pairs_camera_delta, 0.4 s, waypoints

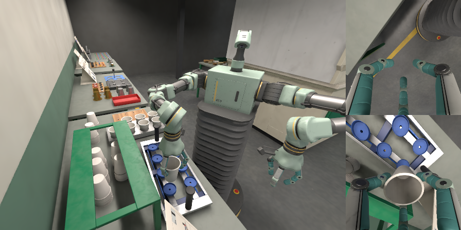R -8 207 643, -3 87 50, 53 43 -73, 62, tips 0 -39 146, 34 19 147, -33 19 147. L 409 251 622, -3 87 49, -17 -49 86, 48, tips 0 32 146, 27 -16 147, -28 -16 147. Base. Camera 708, 2 -87 -49

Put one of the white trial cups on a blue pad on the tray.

R: position x=-5 y=+27 z=+15 grip=-15 thumb thumb_x=+0 thumb_y=+1 thumb_z=+0 index index_x=-3 index_y=-1 index_z=-1 middle middle_x=+2 middle_y=-1 middle_z=+0 | L: position x=-1 y=+0 z=+0 rotation rx=-0.1 ry=+0.1 rz=-0.1 grip=+1 thumb thumb_x=+0 thumb_y=+0 thumb_z=+0 index index_x=-1 index_y=-1 index_z=+0 middle middle_x=+0 middle_y=+0 middle_z=+0 | base forward=+0 left=+0 turn_left=+0.0
